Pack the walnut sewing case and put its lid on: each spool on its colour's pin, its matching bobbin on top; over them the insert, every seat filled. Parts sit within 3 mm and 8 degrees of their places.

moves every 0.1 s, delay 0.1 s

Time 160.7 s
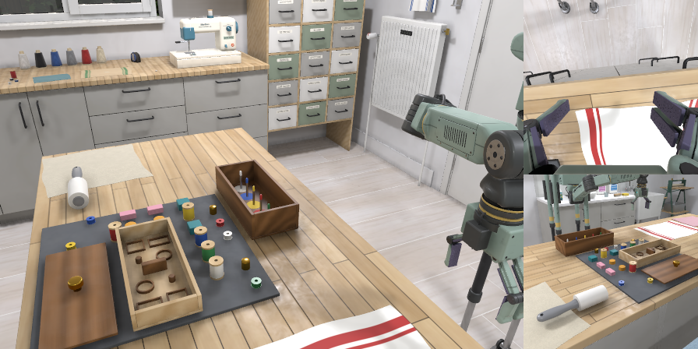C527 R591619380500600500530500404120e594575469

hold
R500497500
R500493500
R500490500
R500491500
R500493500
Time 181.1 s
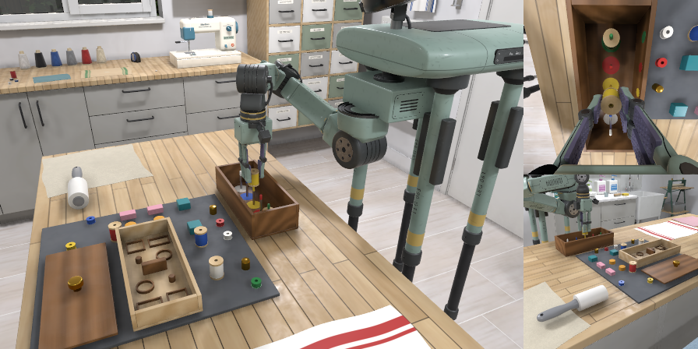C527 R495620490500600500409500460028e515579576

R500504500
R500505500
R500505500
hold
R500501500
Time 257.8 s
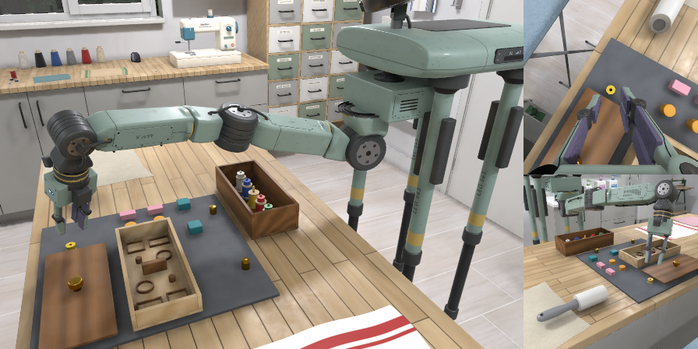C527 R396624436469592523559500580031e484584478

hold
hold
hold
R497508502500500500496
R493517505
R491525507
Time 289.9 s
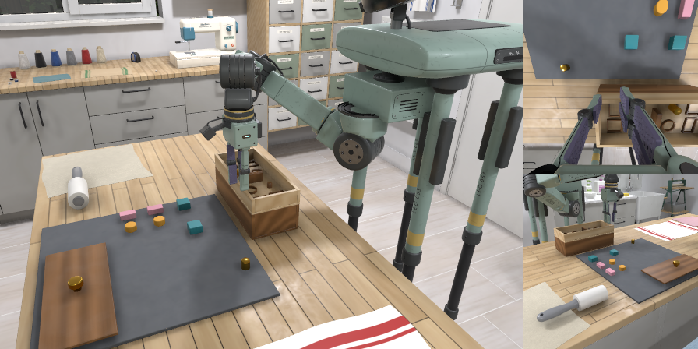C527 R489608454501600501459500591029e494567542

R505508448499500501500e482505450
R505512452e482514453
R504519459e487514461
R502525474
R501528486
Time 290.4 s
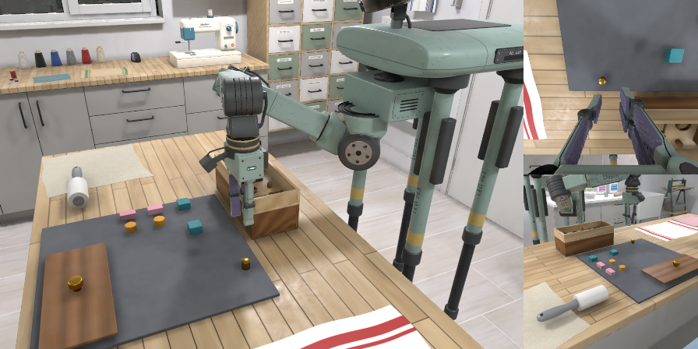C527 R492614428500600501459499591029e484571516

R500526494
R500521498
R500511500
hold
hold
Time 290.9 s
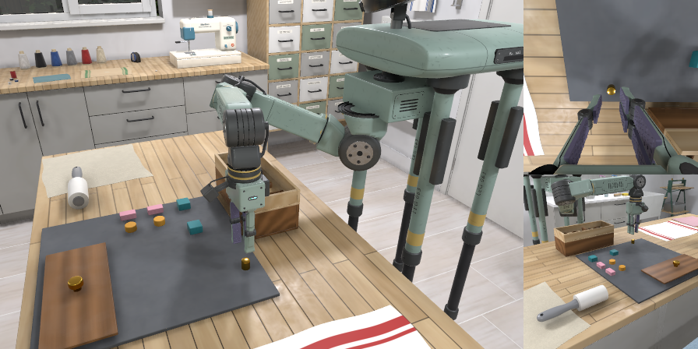C527 R493626424500600500459500591029e482575513

hold
hold
R499507500500500500503
R499515500
R499522500
R500524500
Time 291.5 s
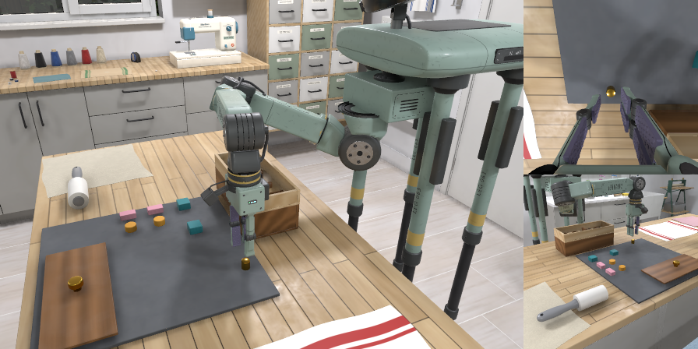C527 R492629424500600500459500591032e482577513

R500521500
R500515500
R500509500
hold
hold
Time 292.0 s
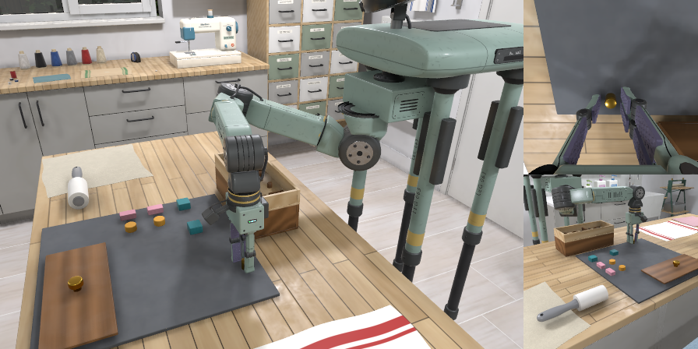C527 R492639424500600500460500591032e480581514

hold
R500500500500500500478
hold
hold
hold
hold
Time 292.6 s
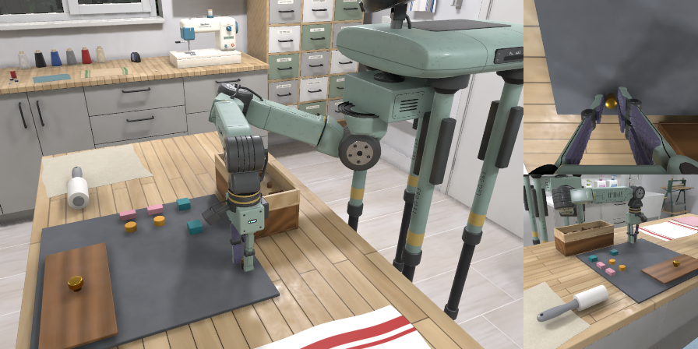C527 R492639424500600500460500591018e480581514

hold
hold
R500500500500500500504
hold
hold
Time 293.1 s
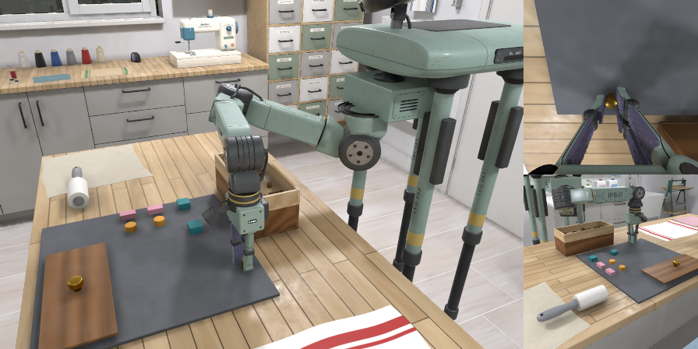C527 R492639424500600500460500591017e480581514

hold
hold
R500492500
R500482500
R500470500
R500462500
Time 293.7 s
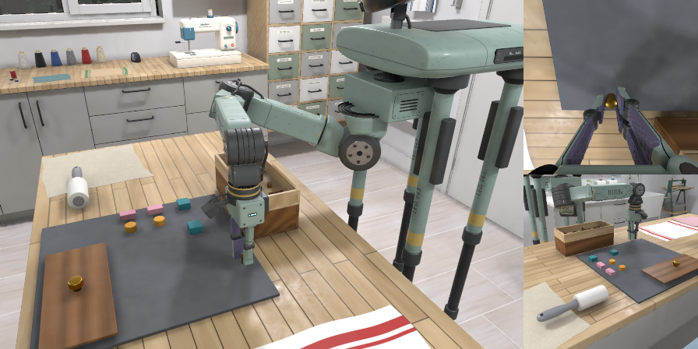C527 R492635424500600500459500591017e481579514

R500458500e506484497
R501458502e506485498
R502459510
R505464520
R508477534
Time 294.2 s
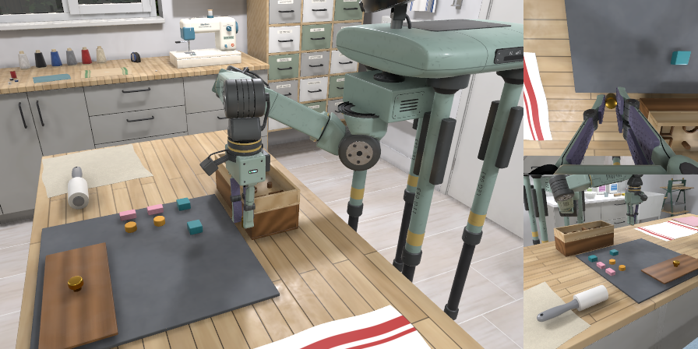C527 R493611427500600500460500591017e485570514

R510491547
R511500551
R512502552
R512503552e512514547
R512503552e514517546
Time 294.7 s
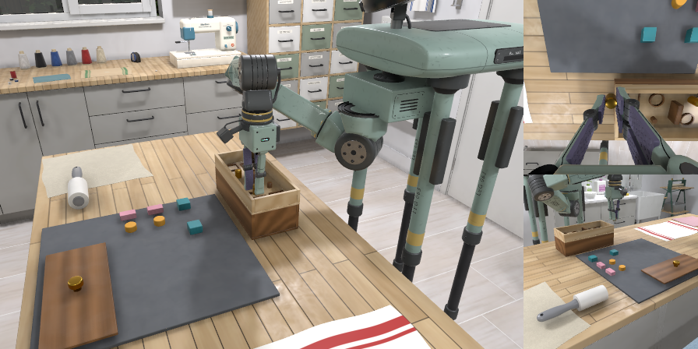C527 R498607450499600499460501591017e490570537

R512503552e520515546
R512505552e532506551
R511510546e532507546
R509516536e529507537
R505519522e524501525
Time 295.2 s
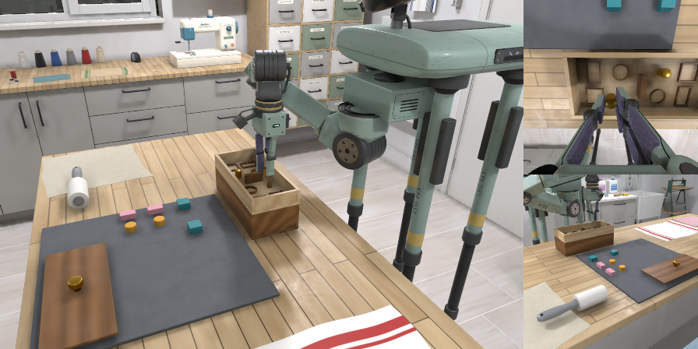C527 R505610479499600499459500591017e503576563

R502517509e513500512
R501511502e504501504
hold
R500500500
hold
hold
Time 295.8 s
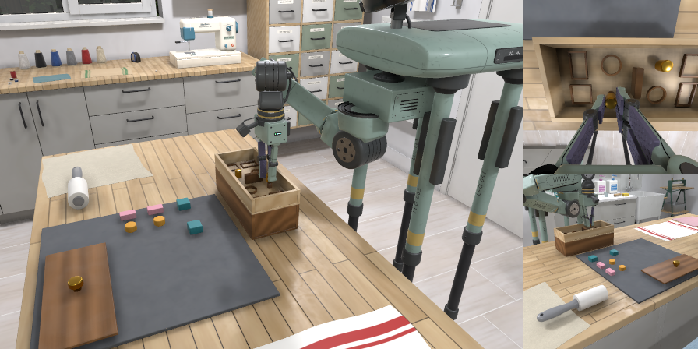C527 R506616483500600500459500591017e509577570

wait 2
R500501500
R500502500
R500503500
R500504500
R499505500
R499505500
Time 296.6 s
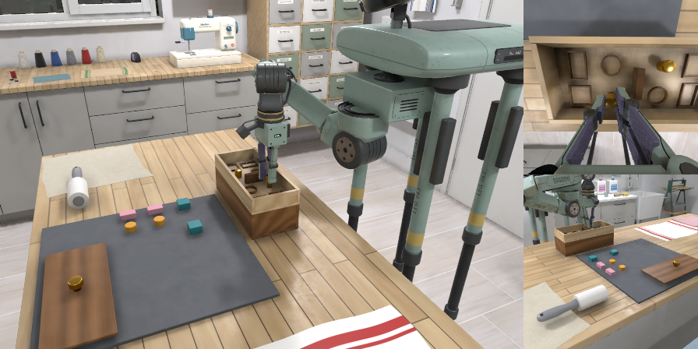C527 R506618483500600500459500591017e509578570

R500504500
R501504500
R500505500
R500505500
R500504500
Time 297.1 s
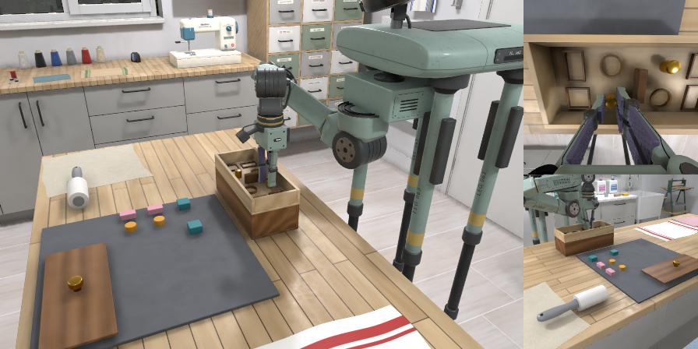C527 R505620483500600500460500591017e509579571

hold
hold
R500500500
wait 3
R500500500500500500512
hold
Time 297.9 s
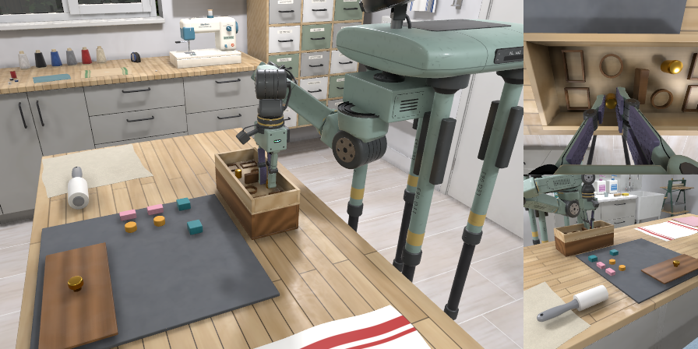C527 R506621483500600500460500591017e509579571

hold
hold
hold
hold
R500491500500500500511
R498482499
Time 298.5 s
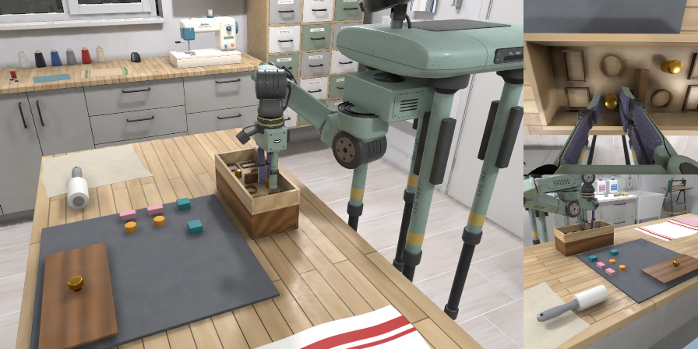C527 R506621483500600500459500591029e509579571

R490474498
R479471496
R466478492
R456491490
R449499489
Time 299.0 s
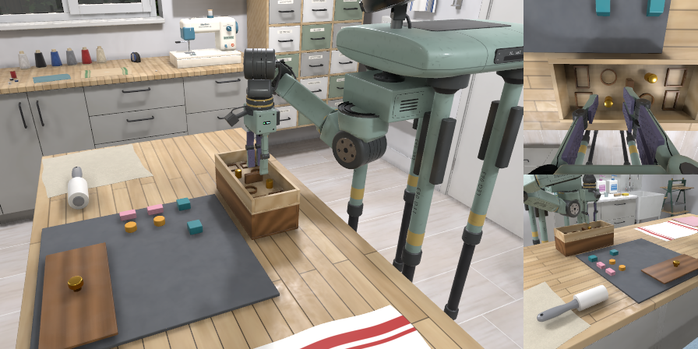C527 R497608481500600500459500591040e507574567

R448503489
R449507488
R450511488
R451515489
R453517490
